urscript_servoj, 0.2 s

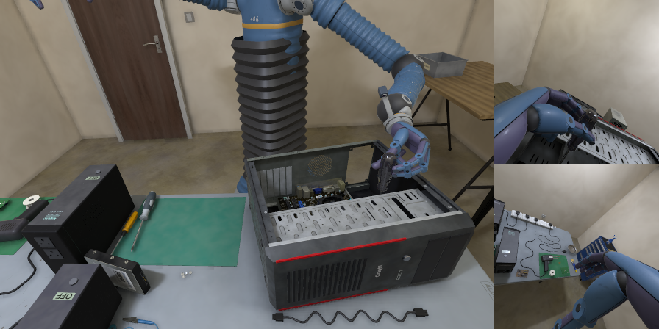R joints 106 19 -83 74 -109 84 -125, 870 11 627, 0 0 -100, 100 0 0, 116, tips 15 -27 139, 23 111 142, 6 111 142, -11 112 137. L joints -33 47 39 102 4 -27 129, 515 902 235, 95 -1 -32, -3 -100 -5, 28, tips 16 -19 146, 24 -63 142, 7 -62 141, -10 -36 58. Torso joints 468. Camera 1057 1096 598, -50 -67 -55, -76 64 -9
servoj([1.8477, 0.3261, -1.4538, 1.2965, -1.9045, 1.4729, -2.1754]) # right
rq_move(0) # right
set_thumb([0.015, -0.027, 0.139]) # right
set_index([0.023, 0.111, 0.142]) # right
set_middle([0.006, 0.111, 0.142]) # right
set_ring([-0.011, 0.112, 0.137]) # right
servoj([-0.5818, 0.8283, 0.6788, 1.7748, 0.0704, -0.4777, 2.2587]) # left
rq_move(194) # left
set_thumb([0.016, -0.019, 0.146]) # left
set_index([0.024, -0.063, 0.142]) # left
set_middle([0.007, -0.062, 0.141]) # left
set_ring([-0.010, -0.036, 0.058]) # left
set_torso([0.468])

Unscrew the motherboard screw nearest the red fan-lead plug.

servoj([1.8485, 0.3250, -1.4536, 1.2960, -1.9046, 1.4731, -2.1752]) # right
servoj([-0.3844, 0.6862, 0.6337, 1.8379, -0.1653, -0.7672, 2.2944]) # left
rq_move(227) # left
set_thumb([0.015, -0.043, 0.145]) # left
set_index([0.021, -0.050, 0.137]) # left
set_middle([0.006, -0.049, 0.135]) # left
